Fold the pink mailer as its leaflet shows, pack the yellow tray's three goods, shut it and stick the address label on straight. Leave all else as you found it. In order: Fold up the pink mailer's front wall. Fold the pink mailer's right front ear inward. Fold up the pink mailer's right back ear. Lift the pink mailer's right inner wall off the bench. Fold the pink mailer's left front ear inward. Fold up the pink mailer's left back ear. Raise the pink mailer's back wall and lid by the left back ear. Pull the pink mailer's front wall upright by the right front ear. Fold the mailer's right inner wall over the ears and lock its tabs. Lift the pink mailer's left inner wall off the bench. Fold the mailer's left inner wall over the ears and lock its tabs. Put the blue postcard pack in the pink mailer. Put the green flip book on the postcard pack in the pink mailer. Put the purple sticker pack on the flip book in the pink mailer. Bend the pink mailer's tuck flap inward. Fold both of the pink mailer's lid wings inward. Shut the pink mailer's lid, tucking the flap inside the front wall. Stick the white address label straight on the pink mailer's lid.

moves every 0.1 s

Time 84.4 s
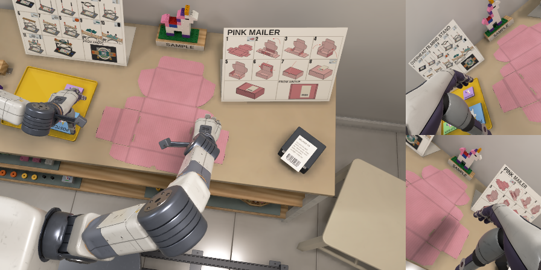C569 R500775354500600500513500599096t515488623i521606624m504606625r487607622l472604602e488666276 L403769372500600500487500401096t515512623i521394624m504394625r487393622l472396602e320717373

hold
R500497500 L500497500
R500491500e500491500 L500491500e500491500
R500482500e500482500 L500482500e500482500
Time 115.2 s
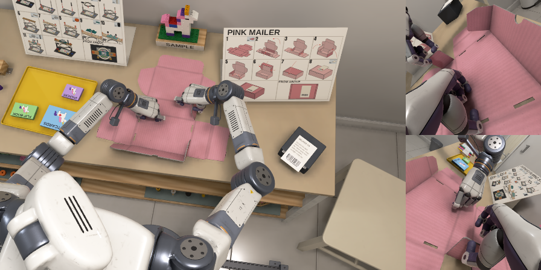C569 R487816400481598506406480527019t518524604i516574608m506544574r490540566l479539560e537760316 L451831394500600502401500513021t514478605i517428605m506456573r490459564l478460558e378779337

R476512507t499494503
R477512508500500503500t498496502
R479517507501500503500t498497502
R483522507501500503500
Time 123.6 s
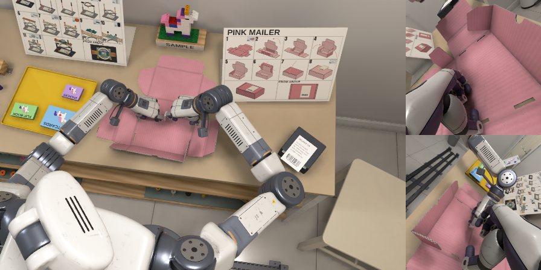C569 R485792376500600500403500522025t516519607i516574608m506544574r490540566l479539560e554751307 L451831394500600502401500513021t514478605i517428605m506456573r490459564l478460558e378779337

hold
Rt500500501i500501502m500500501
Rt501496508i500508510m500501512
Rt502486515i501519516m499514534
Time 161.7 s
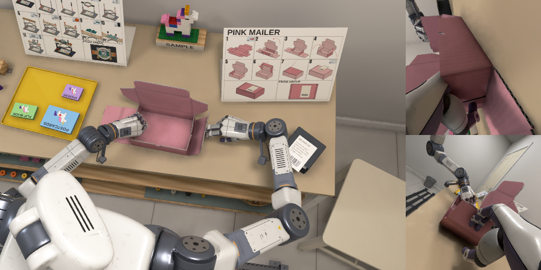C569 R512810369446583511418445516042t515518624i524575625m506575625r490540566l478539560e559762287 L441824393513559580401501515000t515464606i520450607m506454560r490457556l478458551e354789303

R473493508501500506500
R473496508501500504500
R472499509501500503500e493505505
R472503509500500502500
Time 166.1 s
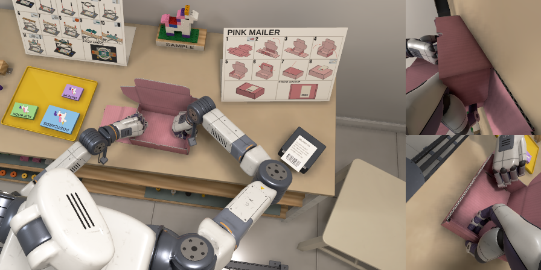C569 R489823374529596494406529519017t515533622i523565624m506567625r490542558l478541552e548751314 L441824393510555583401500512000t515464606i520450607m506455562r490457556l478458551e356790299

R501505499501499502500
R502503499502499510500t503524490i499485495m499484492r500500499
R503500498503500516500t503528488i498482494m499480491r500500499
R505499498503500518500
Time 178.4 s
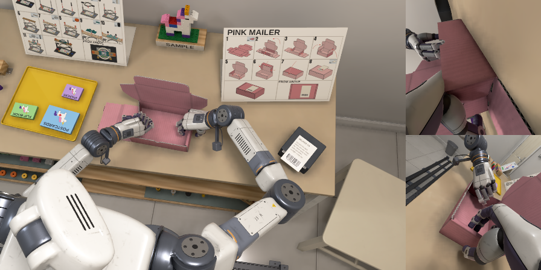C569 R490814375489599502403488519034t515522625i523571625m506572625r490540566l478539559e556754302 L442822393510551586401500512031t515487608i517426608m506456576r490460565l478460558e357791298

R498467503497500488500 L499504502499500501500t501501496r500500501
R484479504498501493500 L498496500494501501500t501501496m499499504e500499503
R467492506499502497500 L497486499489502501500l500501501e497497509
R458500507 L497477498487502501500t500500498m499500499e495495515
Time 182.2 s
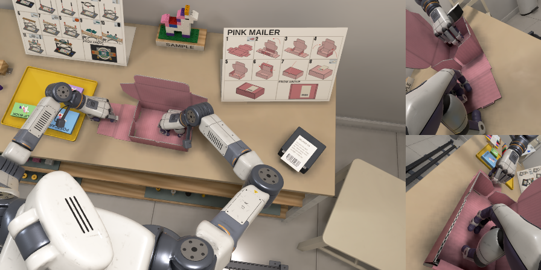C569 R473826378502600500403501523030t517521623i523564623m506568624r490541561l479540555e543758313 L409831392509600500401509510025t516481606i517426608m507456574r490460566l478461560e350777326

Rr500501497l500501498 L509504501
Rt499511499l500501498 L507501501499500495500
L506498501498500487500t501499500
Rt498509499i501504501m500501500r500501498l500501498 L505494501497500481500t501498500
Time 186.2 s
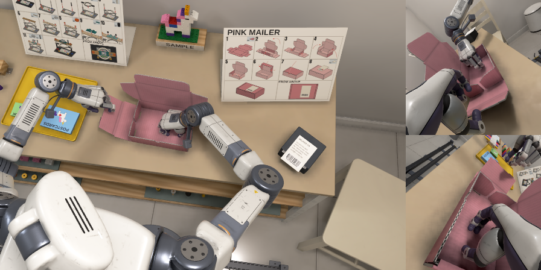C569 R473826378501600500403501523030t517521623i523565624m506567624r490543556l478542551e543758313 L412805392524597498404524511024t517480607i517426607m507456574r490460566l478461560e345774327

L472490510500504500500
L472490509500504500500
L472491509499504500500
L478493508499504500500
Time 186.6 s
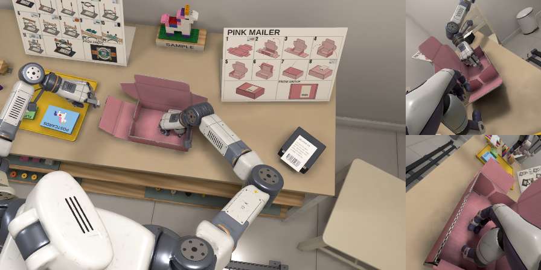C569 R473826378501600500403501523030t517521623i523565624m506567624r490543556l478542551e543758313 L400800394524597497404524517025t517481607i517426607m507456574r490460566l478461560e341769328

L489498506
hold
L501503504
hold
hold
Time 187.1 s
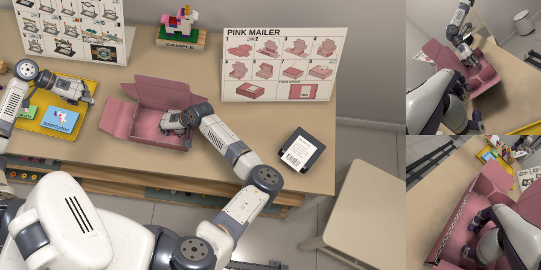C569 R473826378501600500403501523030t517521623i523565624m506567624r490543556l478542551e543758313 L397799394524597496405524518025t517481607i517426607m507456574r490460566l478461560e340768329

hold
hold
L501503504
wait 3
Lt500501501i500499502m500500501
Lt500505508i500492510m499499511
Lt501514516i501481517m498486535
Lt500525515i503474513m499463546
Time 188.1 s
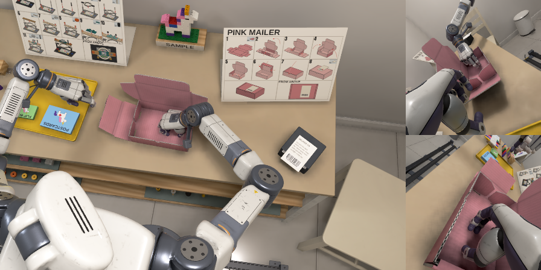C569 R473826378501600500403501523030t517521623i523565624m506567624r490543556l478542551e543758313 L397799394524597496405524518036t517486615i516416619m506455589r490460566l478461560e340768329

Lt499524508i506479506m501443537
Lt499516501i506490500m502456516
Lt498506499i504496500m501474502
Lt499504499m500488499
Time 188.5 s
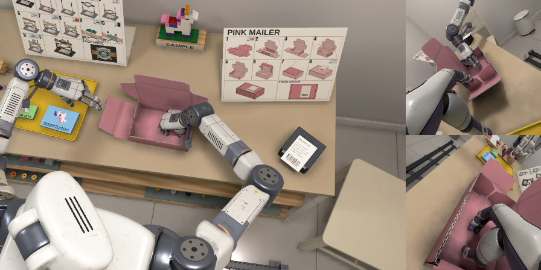C569 R473826378501600500403501523030t517521623i523565624m506567624r490543556l478542551e543758313 L397799394524597496405524518096t516510623i523395624m506401625r490460566l478461560e340768329

Li501499500m500493500
hold
hold
hold
L500504504t500483502i500512501m500512500
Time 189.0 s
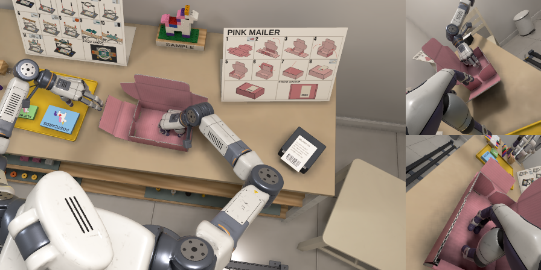C569 R473826378501600500403501523030t517521623i523565624m506567624r490543556l478542551e543758313 L397799394524597496405524518096t515512623i524394624m506393625r490460566l478461560e340768329

L500506504499500499500
L500507504t499485501i500513500m500512500
L500507504499500498500t499490500i500511500m500512500
L500507504t500489500i500512500m500512500
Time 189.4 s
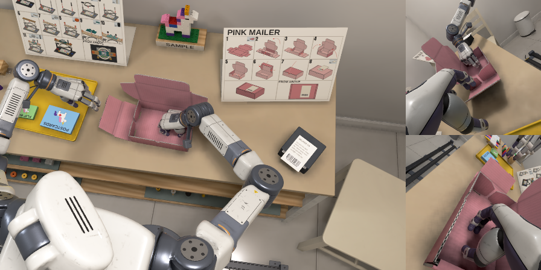C569 R473826378501600500403501523030t517521623i523565624m506567624r490543556l478542551e543758313 L397801394526597496405526518070t515494625i524410625m506409625r490460566l478461560e341769329

L500507503499500498500t500488500i500512500m500512500
L500507503499500498500t500496500i500506500m500508500
L500507504t500492499i500504500m500504499r500500499l501499499
L500506504499500498500t500498500i500504500m500504500r500501500l501500500
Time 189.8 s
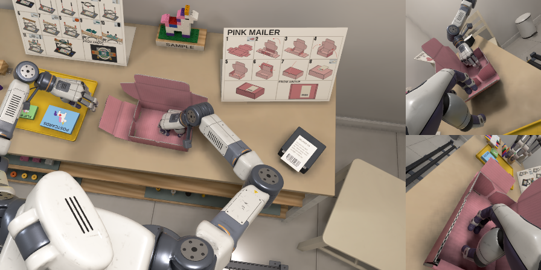C569 R473826378501600500403501523030t517521623i523565624m506567624r490543556l478542551e543758313 L397802394528596495406529518048t515484625i524421625m506421625r490460566l479461560e341769328

L501506504t500498500m500504500r500501500
L500507503499500498500t501488498i499508499m500508499r500500499l500500499
L500507504t500499500i500501500m500501500r500499500l500499500
L500506504499499498500t500502500l500499500
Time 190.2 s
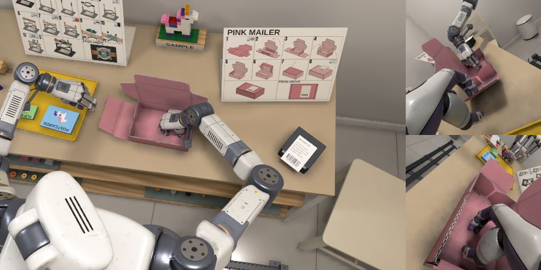C569 R473826378501600500403501523030t517521623i523565624m506567624r490543556l478542551e543758313 L397804394531595494407531518033t515476624i523428625m506427624r490460565l479461559e342770328

L500506504m500498501r500500501l500500501
L500507503499500498500
L499507504
L500506504499500498500
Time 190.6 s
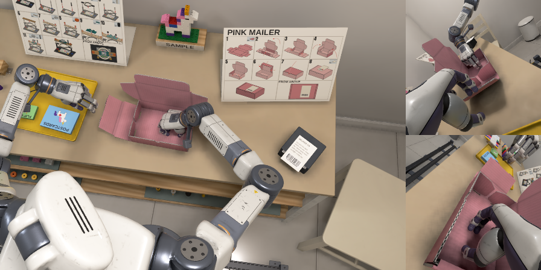C569 R473826378501600500403501523030t517521623i523565624m506567624r490543556l478542551e543758313 L397806394533594494407534517042t515482624i524425625m506425625r490460566l478461560e342771328

L500506504
L500507504499500498500
L500507504
L501510504500500498500
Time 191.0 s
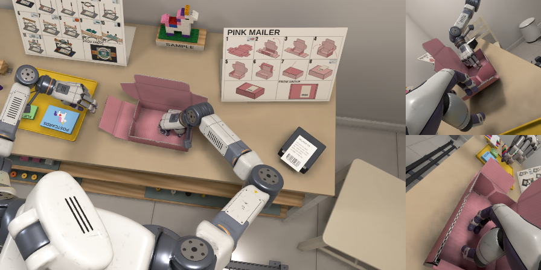C569 R473826378501600500403501523030t517521623i523565624m506567624r490543556l478542551e543758313 L397807395535593494408536517042t515482624i524425625m506425625r490460566l478461560e343771328

L501515503500500499500
L501526503500500501500
L503533503
L512525501499500498500
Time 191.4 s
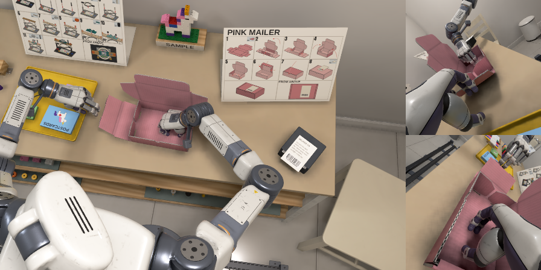C569 R473826378501600500403501523030t517521623i523565624m506567624r490543556l478542551e543758313 L397815395535593494408536517042t515482624i524425625m506425625r490460566l478461560e345773328

L521509499498500493500
L525497498497500490500
L526492498497500490500
L524489499498500491500m500499500
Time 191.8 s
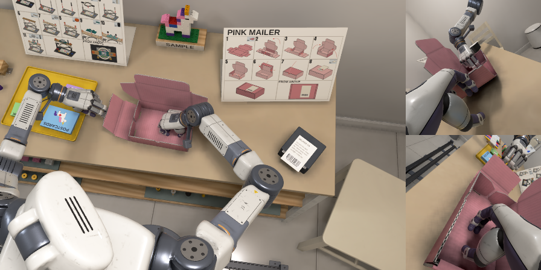C569 R473826378501600500403501523030t517521623i523565624m506567624r490543556l478542551e543758313 L407815393546589492413547516042t515482624i524425625m506425625r490460566l478461560e350776327

L524486499498500492500
L524487499498500493500
L526489499498500494500
L527492499498500495500
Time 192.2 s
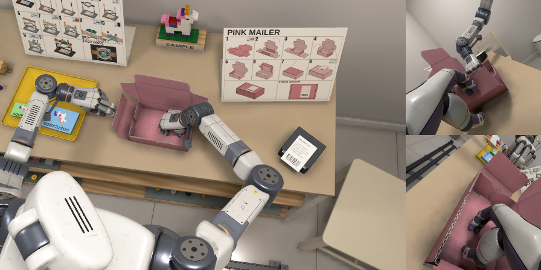C569 R473826378501600500403501523030t517521623i523565624m506567624r490543556l478542551e543758313 L417809391555583490418555515042t515482624i524425625m506425625r490460566l478461560e354779326

L527495498499500495500
L528497498499500495500e509506498
L528500498499500496500
L529504498
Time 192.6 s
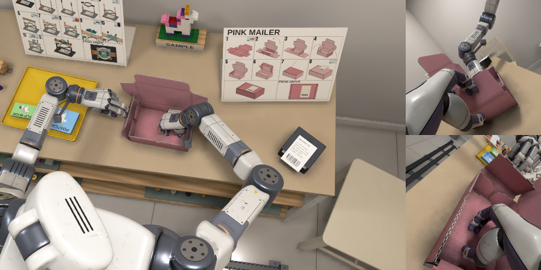C569 R473826378501600500403501523030t517521623i523565624m506567624r490543556l478542551e543758313 L428806389560579489422561515042t515482624i524426625m506425625r490460566l478461560e358781325

L528508498i500498500
L525512499500500502500
L520515500500500505500
L515516501501500509500
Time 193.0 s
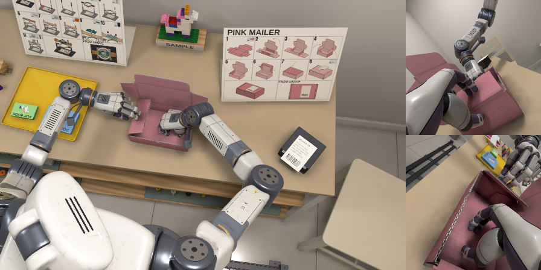C569 R473826378501600500403501523030t517521623i523565624m506567624r490543556l478542551e543758313 L438809387558581490421559515042t515482624i524424625m506426625r490460566l478461560e363783325

L512515501502500513500
L510513502503499517500
L509510502503499520500
L508509502504500521500
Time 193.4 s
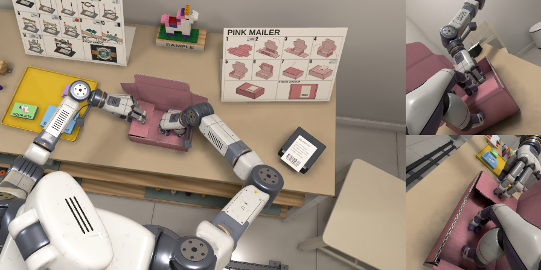C569 R473826378501600500403501523030t517521623i523565624m506567624r490543556l478542551e543758313 L441814386539592493410540517043t515482624i524424625m506424625r490460566l478461560e363782327

L507509502504500521500
L506510503503500520500
L505511503503500520500
L505513503503500521500
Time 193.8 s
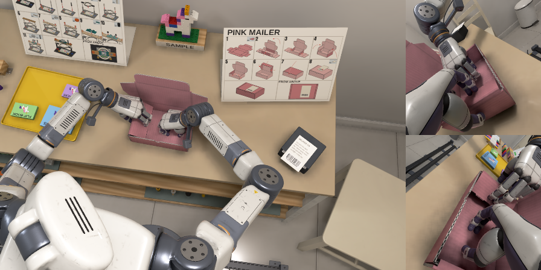C569 R473826378501600500403501523030t517521623i523565624m506567624r490543556l478542551e543758313 L442817386512599498402512518043t515482624i524424625m506424625r490460566l478461560e364779333

L505514502504500520500t500499500i500501500
L503510503502500513500m500501500
L501506503
hold
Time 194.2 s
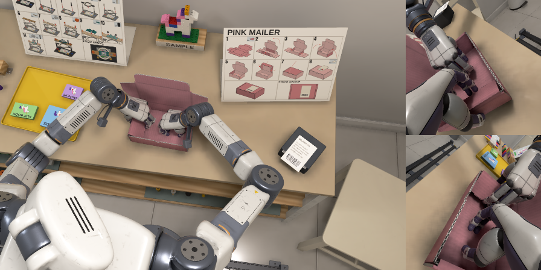C569 R473826378501600500403501523030t517521623i523565624m506567624r490543556l478542551e543758313 L443820386493600502402492518043t515483624i524425625m506424625r490460566l478461560e367777336

hold
Lt500498500
Lt501485497i500506499m500507498r500500499l500500499
L499504504500500501500t502471492i499514497m500514496r500500497l501500497
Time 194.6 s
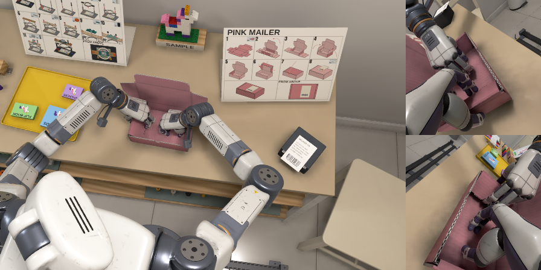C569 R473826378501600500403501523030t517521623i523565624m506567624r490543556l478542551e543758313 L442820386493600502402493518038t515480624i524427625m506427625r490460566l478461559e367777336

L499504504500500502500t504460486i498519495m499518494
L500503503500500502500t504464487m499516494r500500497l501499497
L502501503500500502500t504466487i498516496m499519492r500500497l501500497
L503500503500500502500t504469489i499516496m500520491r500500497
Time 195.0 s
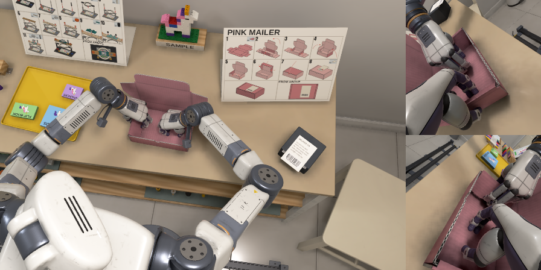C569 R473826378502600500403502523030t517521624i523565624m506567624r490543556l478542551e543758313 L440821386488599502402488518024t514470622i523432624m506430626r490460562l479460555e367777336

Rt499510499 L503500503t504471489r500500497l500500498
L502500503500500501500i499516495r500500497l500500498
Rl501500501 L502500503501501501500
L501500503501501501500m499520490r500499497l500499498
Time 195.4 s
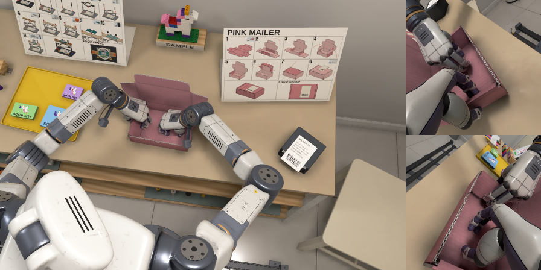C569 R473826378501600500403501523030t517521624i523565624m506567624r490543556l478541551e543758313 L440822387485599503403485518023t515470622i524433624m507430626r490460559l479460553e367776337

L500500503500501501500
L500501503500500502500
L499501503500500502500
Rt499510499l500500499 L499501503500500502500t503474490m499520489r500499499l500499499
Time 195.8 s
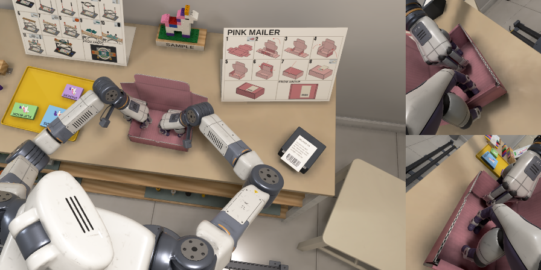C569 R473826378501600500403501523030t517521623i523565624m506567624r490543556l478542552e543758313 L440822387482598504403482517022t515468622i524433624m506430626r490459557l479459552e367776338

L498502503500500502500
Rt499511499 L499502503501500504500
L499503503501501505500m499521489r499498499
L500503503501501506500
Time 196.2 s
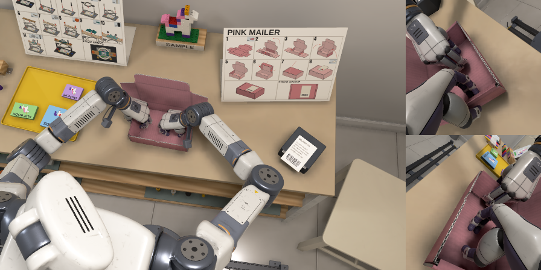C569 R473826378501600500403501523030t517521623i523565624m506567624r490543556l478542551e543758313 L439822387477597505404476518020t515467622i524433624m506430626r490457556l478458551e368775339

L500504503501500506500
L501505503501500506500
L500506503500500505500
L500507503
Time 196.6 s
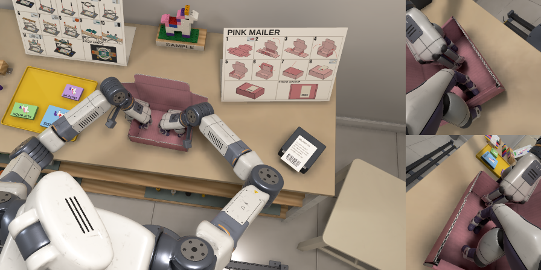C569 R473826378501600500403501523030t517521623i523565624m506567624r490543556l478542551e543758313 L439823387470595506406469517018t515466622i524435624m506433625r490457556l478458551e370775340

L500506503499500497500
L499503503498501489500
L497501504497501484500t504472489i498516496m499521490
L497499504496500482500
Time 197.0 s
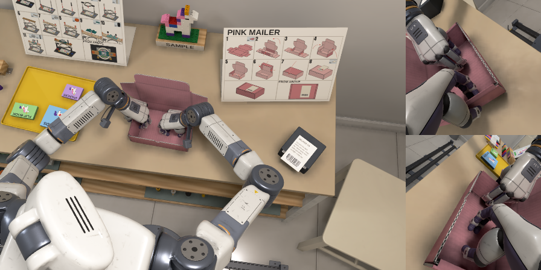C569 R474826378501600500403501523030t517521623i523566624m506567624r490543556l478542551e543758313 L440823387484599503403483519014t515468623i523440623m505439623r489456556l478458551e368776338

L496499505496499481500t504470487
Rt499509499 L495501504496499480500t504465485i498513496
L494501505495499480500t505464484m501513493
L494501505495499480500t504463483m501512494
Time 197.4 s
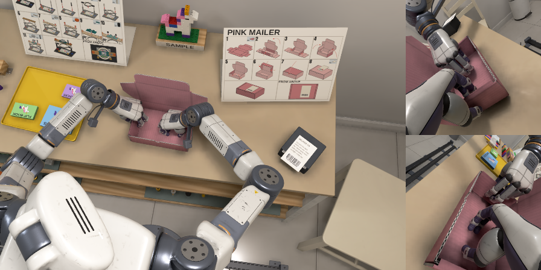C569 R474826378501600500403501523030t517521623i523566624m506567624r490543556l478542551e543758313 L440821387509600499402509520010t515469624i523444624m505444622r489456556l478458551e363778333

L495506505495499484500
Rt499511499i500501501 L496514504
Rm500499500 L497521504497498496500t504461481i498509496m500510495
L496525504t504461481i498511494
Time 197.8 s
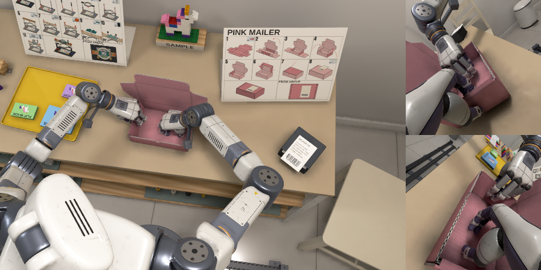C569 R474826378501600501403501523030t516522623i522566624m506567624r490543556l478542551e543758313 L440821387520598500404519521011t516470624i522445623m505445622r489455557l478458551e362779331

L496526504
Rt499509500i501501501m500501501 L496527504i499511495
Rt500507500i501502501m500502501l500500501
Rt500506500i501503501m500502501r500500501
Rt500504500m500502500r500499503l501499502 Li498510496
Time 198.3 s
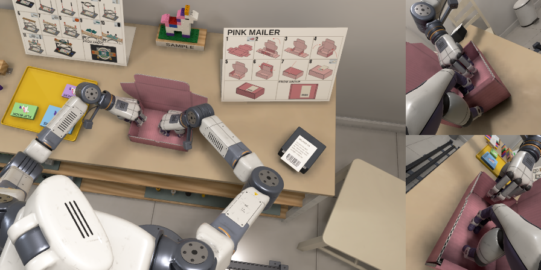C569 R474826378501600501403501523030t515522624i523566624m506568624r490543556l478542551e543758313 L440821387519598502404518521010t517470624i523445623m505445622r489455556l478458551e362780330

Ri501504501r500499504l501499503
Rt500503500m500502500r500499504l501499503
Ri501505501r500499503l501499503 Lt503464484i498508496m500507496
Rt500504500i501504501 Lt502469487i499506497m500505497
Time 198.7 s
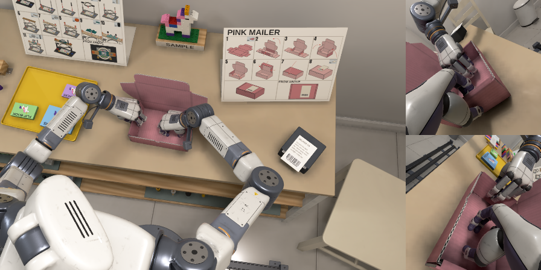C569 R473826378501600501403501523031t515521623i523566624m506569624r490541561l479540555e543758313 L440821387519598502404518521010t517470624i522445623m506445622r489455556l478458551e362780330

Rt500507500i500502501m500499500 Lt501472489i499504498m500503498
Rt501510499i500501501m500498500r500501498l500501498 Lt501475491i500503499m500502499
Rt501511499i500500501 Lt501476492i500502499
Rr500500497 Lt500478493m500501500
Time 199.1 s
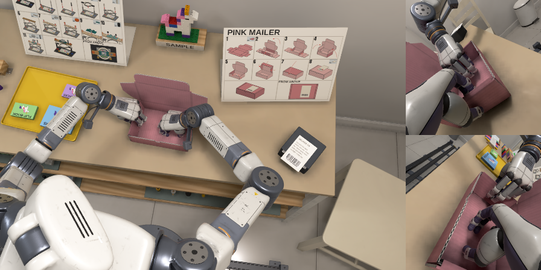C569 R473826378501600501403501523030t515521623i523566624m506567624r490542560l479540554e543758313 L440821387519598502404519521012t517471624i523444623m506445622r489455556l478458551e362780330

Rt501509499i500501500r500501497l500501498 Li500502500
Rt501507500i501502501m500501501 Lt500479494
Rt500506500i501503501m500502501r500501499 Li500502500
Rt500504500r500500501l501499501 Lt500480494m500501500
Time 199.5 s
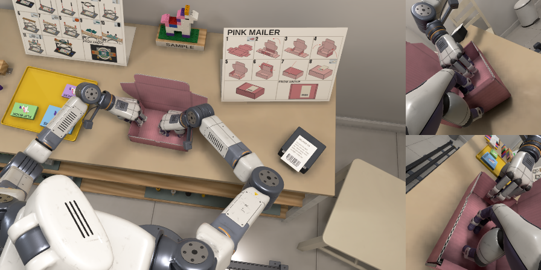C569 R473826378501600501403501523030t515522624i523566624m506567625r490542558l478541552e543758313 L440821387520598501404519521013t517472625i523444624m506444622r489456556l478458551e362780330

Rt500503500i500504501m500503500r500499503l501499502 L496519503494498503500t501470488i499506497m500505497r500502500
Rr500499504l501499503 L497506503496498509500t503461482i498511495m499510495
Rt500503501l500499503 L499501503497498514500t503461482i498511495r500501500
Rt500507500i500503501m500500501 L501501503499498516500t504462482i498513495m499512495
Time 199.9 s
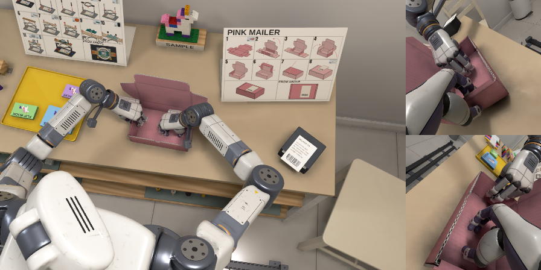C569 R473826378501600500403501522032t516520624i523566624m506569624r490541562l479540556e543758313 L439821387504600501402504519008t516466624i523444623m505444622r489456556l478458551e362778332

Rt500512499i500501501m500498500r500500499l500500499 L502503503500498517500t504463482i498514494m500513494
Rt499515498i500499500m500497499r500500497l501501498 L503504502501499517500t504465483i497515494m500514493r500501500
L504506502502499518500i497515493m499514493
Rt499514498m500499500r500501497l500501498 L505507501502500519500i497514494
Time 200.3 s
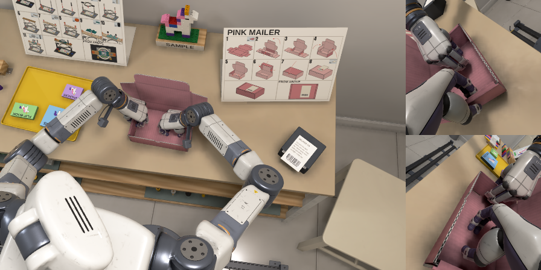C569 R473826378501600500403501523031t517521624i523566624m506566623r490541559l479540554e543758313 L439822387480598505404479517003t516464624i523446623m506446622r490457556l478458551e366776338

Rt499512499i500500501r500501497l500500498 L504508502502500515500
Rt499511499m500501501l500500498 L502509502501500509500
Rt499510499i500501500r499501498l500501498 L500508503499500499500t505464482i497511495m500511495
Rt499509499i500502500m500502500r499501499l500501499 L499507503497500491500
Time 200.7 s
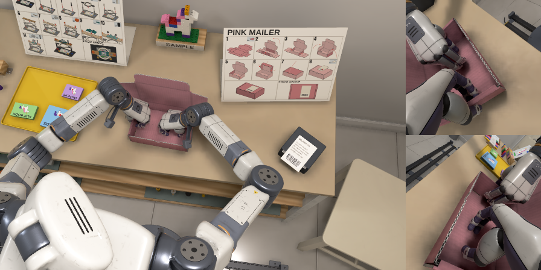C569 R473826378501600500403501523031t517521624i523567624m506567624r490543556l478541551e543758313 L439822387474596506405473518004t515466624i522447623m504446622r490457556l478458551e369774340

Rt499507500i500503501r500500501l500500501 L498505503496500485500
Rt499506500m500502501r500499503l501499502 L498504504496500483500
Rt499510499i500501501m500500501 L498503504496500482500
Rt499511499i500501501m500499500r499500500 L498503504496500482500
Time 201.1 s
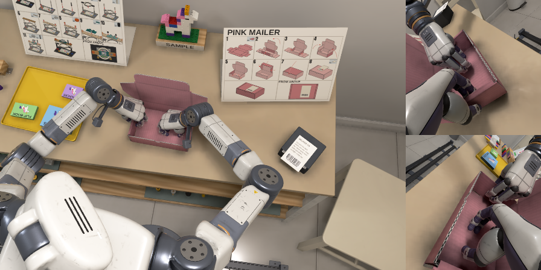C569 R473826378501600500403501523032t517520624i523566624m506568624r490542559l479541553e543758313 L439821387497600501402497519004t515465624i522447623m504447622r489456556l478458551e364777336

Rr500501498l500501499 L498503504495499481500
Rt499510499 L498503504495499480500
L498507504496499484500m501510494
Rt499508499m500501500 L499515503497499491500t504463481i499510495
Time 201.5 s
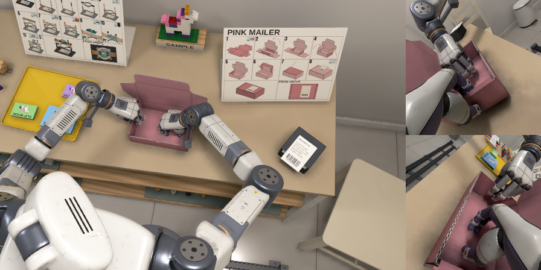C569 R473826378501600500403501523031t516521624i523566624m506567624r490543557l478541552e543758313 L439821387518598499404518520004t516467624i522448623m504448622r489455557l478458551e361779331

Rt499508500i500502501r500500501 L500521503
Rt499507500l501499501 L500525503r500501499
Rr500499502 L499526503
Rl500499501 L499526503495498499500t504462481
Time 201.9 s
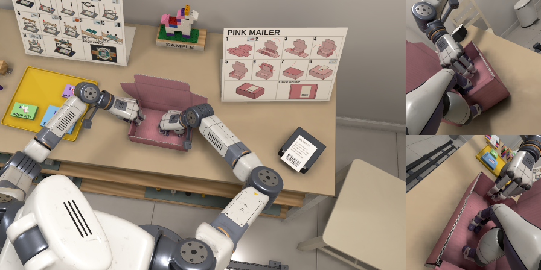C569 R473826378501600501403501523031t515521624i522566624m506568624r490542559l479541553e543758313 L439821387520598501404519520004t517467624i522448622m504448622r489455557l478458551e362779331

Rt500506500i501503501m500501501l500500501
Rt500505500r500500501l500500502
Rr500500502
Rt500504500m500501500r500499502l501499502
Ri501504501m500502500r500499502
Rt500503500r500499502l500499502 Lt503465483i499508496m501507495
Rt500504500 Lt502469487i499506498m501505497
